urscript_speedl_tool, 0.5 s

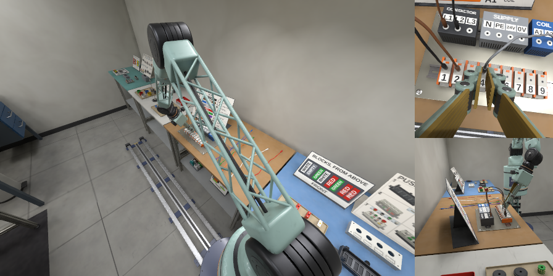R -139 760 889, 39 86 33, 66 -1 -75, 8. Base. Head -20 44. Camera 861, 0 70 72, 100 0 0

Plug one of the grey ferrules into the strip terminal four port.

speedl(in_tool([-0.013, 0.000, 0.021, 0.00, 0.01, 0.01]), a=5)
rq_move(254)
set_base([0.000, 0.000, 0.000])
set_head([0.00, 0.00])
